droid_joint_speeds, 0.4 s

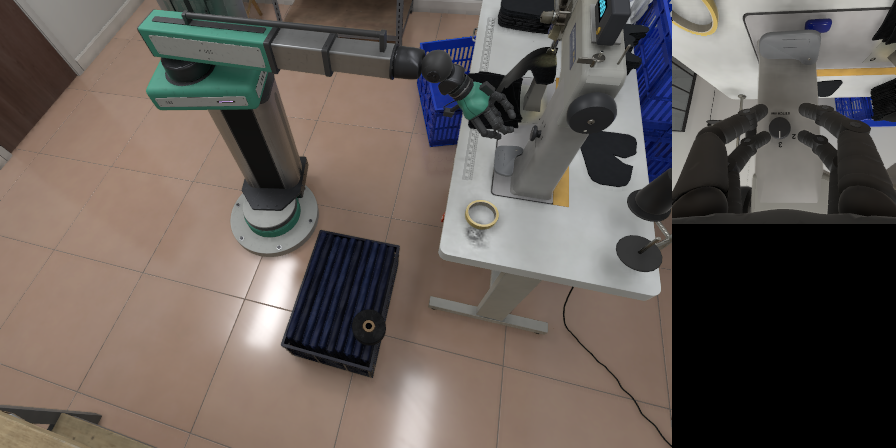R joints -77 133 138 1 -39 -93, 252 920 967, 15 76 -63, -98 19 -1, 34, tips 18 -25 147, 18 24 146, -18 24 146, -18 -25 146. Torso joints 792. Camera 995 647 1745, -48 -15 -86, -10 99 -12

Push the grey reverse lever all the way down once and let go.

[0.00, 0.001, 0.001, 0.00, -0.01, 0.00, 0.74, 0.000, 0.000, 0.000, 0.000, 0.000, 0.000, 0.000, 0.000, 0.000, 0.000, 0.000, 0.000, -0.079]
